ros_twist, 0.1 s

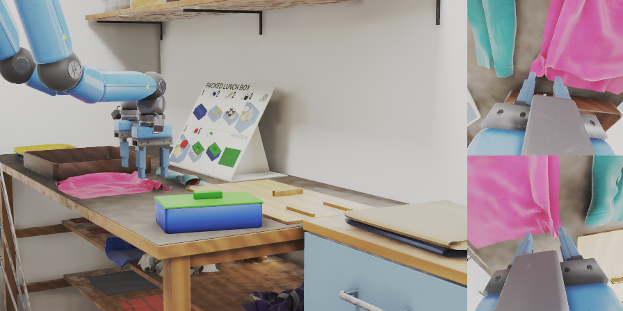R 480 -42 47, 0 0 -100, 99 -10 0, 52. L 529 173 46, 0 0 -100, -99 10 0, 39. Base. Camera -421 -1776 344, 55 83 -13, 83 -55 -1

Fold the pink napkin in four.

right_twist: {linear: {x: 0.002, y: -0.001, z: -0.038}, angular: {x: 0.00, y: 0.00, z: 0.00}}
right_gripper: {position: 0.052}
left_twist: {linear: {x: -0.001, y: 0.000, z: -0.039}, angular: {x: 0.00, y: 0.00, z: 0.00}}
left_gripper: {position: 0.039}
cmd_vel: {linear: {x: 0.000, y: 0.000}, angular: {z: 0.00}}
